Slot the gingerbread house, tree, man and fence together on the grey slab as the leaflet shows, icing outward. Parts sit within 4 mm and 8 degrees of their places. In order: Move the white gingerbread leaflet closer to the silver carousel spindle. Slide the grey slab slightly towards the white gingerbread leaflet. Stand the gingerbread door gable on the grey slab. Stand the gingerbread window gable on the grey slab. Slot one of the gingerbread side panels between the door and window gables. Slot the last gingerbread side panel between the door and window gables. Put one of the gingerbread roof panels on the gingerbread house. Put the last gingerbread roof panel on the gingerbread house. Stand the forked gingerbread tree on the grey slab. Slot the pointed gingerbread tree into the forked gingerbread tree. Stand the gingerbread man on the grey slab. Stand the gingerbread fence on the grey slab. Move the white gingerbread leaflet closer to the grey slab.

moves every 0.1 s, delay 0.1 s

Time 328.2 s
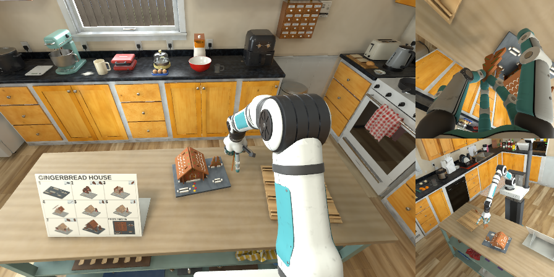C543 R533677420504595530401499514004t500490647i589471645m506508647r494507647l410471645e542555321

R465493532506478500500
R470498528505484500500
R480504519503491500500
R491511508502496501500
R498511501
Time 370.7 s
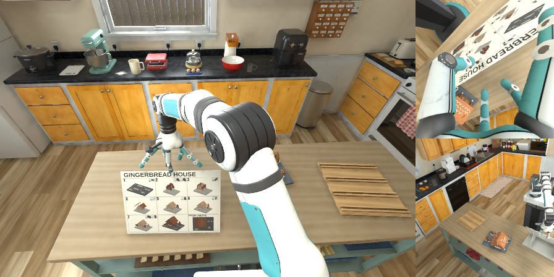C543 R467654381501598479497521598070t500457647i612464629m525535647r475535647l387463629e518555313

R499509496
R496519493
R494525492
R494525491
R495522492
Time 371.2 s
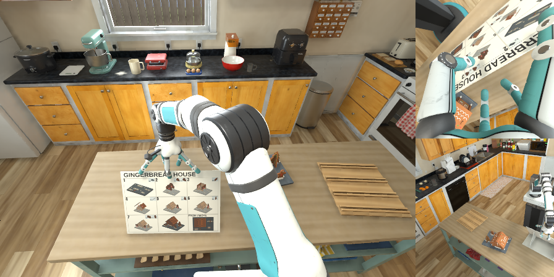C543 R465663379501598479497521598070t500457647i612464629m525535647r475535647l387463629e516557314

R497518493
R499514494
R499508496
R500503498
hold
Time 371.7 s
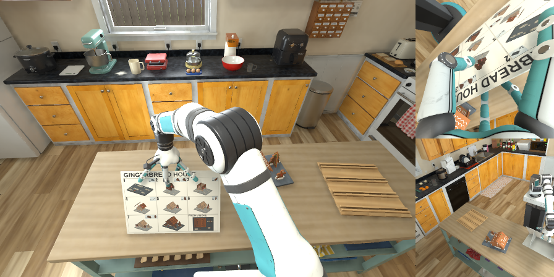C543 R463671376501598479497521598070t500457647i612464629m525535647r475535647l387463629e514560315

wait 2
Rt500503500i501500500m498497500r502497500
Rt500505500m497496500r503496500
Rt500505500m497496500
Rt500505500m497496500r503496500
Rt500505500m497496500r503496500
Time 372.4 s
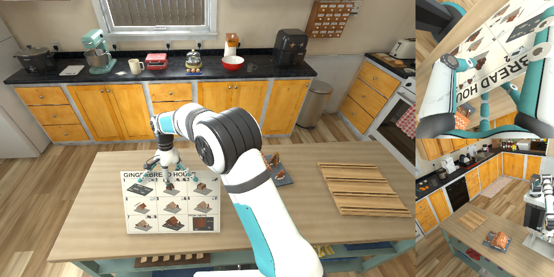C543 R463671376501598479497521598062t500462647i613463629m523531647r477531647l387463629e514560316

Rt500505500m497496500r503496500
Rt500505500m497496500r503496500
Rt500505500m497496500r503496500
Rt500505500m497496500r503496500
Rt500505500m497496500r503496500
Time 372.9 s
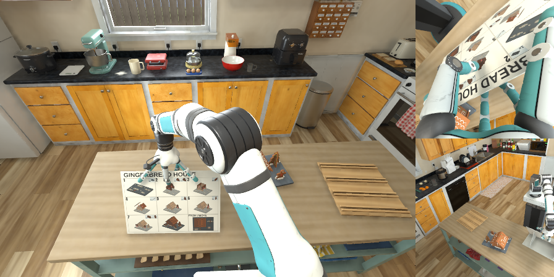C543 R463671376501598479497521598047t500470647i613464629m519526647r481526647l387463629e514560316

Rt500505500m497496500r503496500
Rt500505500m497496500r503496500
Rt500505500m497496500r503496500
Rt500505500m497496500r503496500
Rt500505500m497496500r503496500
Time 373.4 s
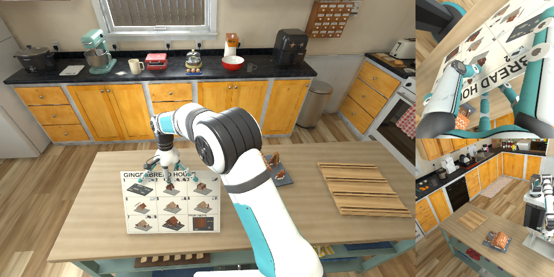C543 R463671376501598479497521598032t500477647i613464629m515520647r485520647l387463629e514560316

Rt500505500m497496500r503496500
Rt500505500m497496500r503496500
Rt500505500m496495500r503496500
Rt500505500m496495500r503495500
Rt500505500m496495500r504495500
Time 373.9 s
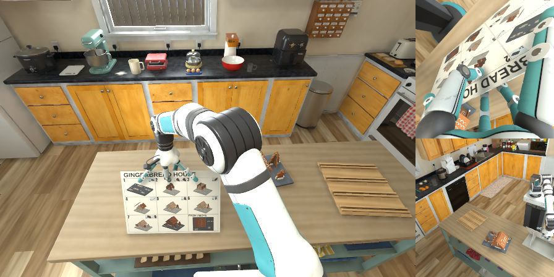C543 R463671376501598479497521598017t500485647i613464629m510514647r490514647l387463629e514560316

Rm496495500r504495500
Rt500500499m496495499r504495499
R501499499t500499499m495494501r504494500
Rm495494501r505494501
Rt500504498m495495498r505495499
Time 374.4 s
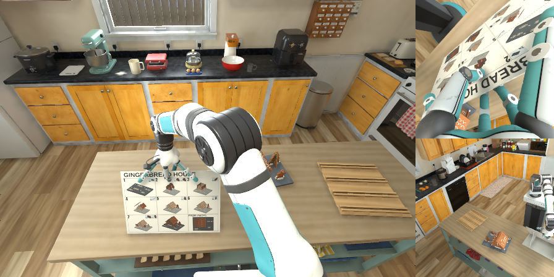C543 R463671376501598479497521598006t500487647i613464629m506507648r493508648l387463629e514560316

Rt500513494i498500502m492491490r508492491l502501502
Rt500522486i495501504m487485483r513486483l505501504
Rt500526481i493502506m483481478r517481479l507502506
Rt500523482i494502505m484480479l506502505
R501497495t500522484i494502505m484478480l506502505
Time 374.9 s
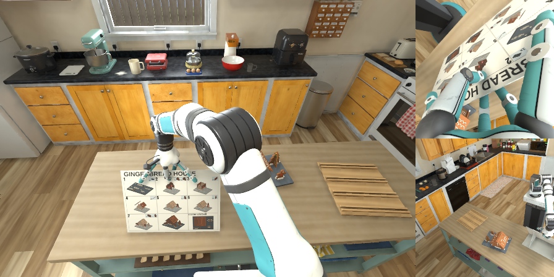C543 R463671376501598479497521598000t500493644i608465633m505506647r494506647l392465633e514560315

R501494489i494502505l506502505
R502492482i494502504l506502504
R502490476
R502488471
R502486467i495502503r517479480l505502503
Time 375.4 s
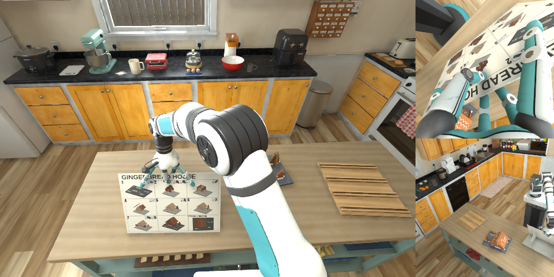C543 R463668369501598480496520598000t500493644i599468640m505506647r494506647l401468640e515555311

R502479470i494502503l506502503
R502466481
R509463491i495502502m483479480l504501502
R523471496i496501502l504501502
R538483497
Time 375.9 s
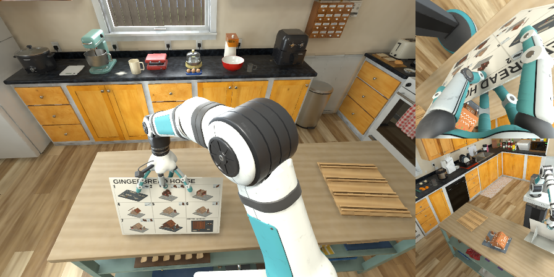C543 R465655357500598480497520598000t500493645i592470643m505505647r495505647l407470643e521545300

R548492497
R552497497499499500500
R552498497
R552499497
R552499497
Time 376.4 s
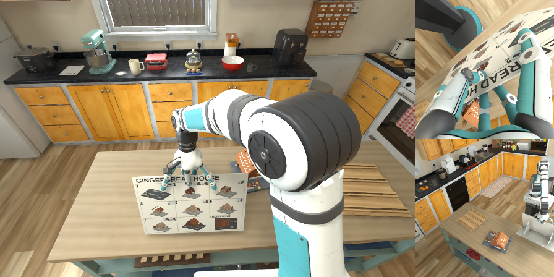C543 R490651357500598479496521598000t500493645i590471645m505505647r494505647l410471645e533538293

R552498497
R553498497
R553499497500499499500
R552499497
R552498497
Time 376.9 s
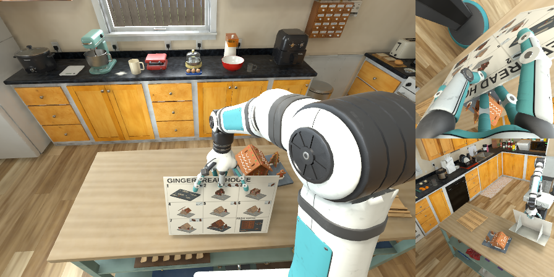C543 R518651356500598479495521598000t500493645i589471645m505505647r494505647l410471645e543534287

R552498497
R553499497
R553498497
R553498497
R553499497500499499500
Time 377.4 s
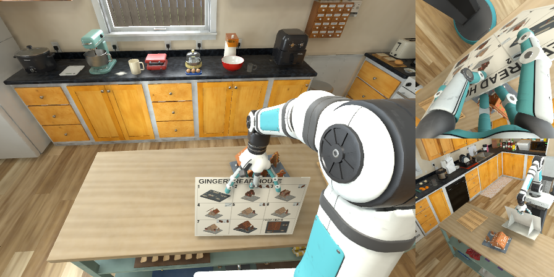C543 R546651355500598479495521598000t500493645i589471645m505505647r494505647l410471645e550533284

R552499497
R552499497
R552499497
R553498497
R552498498
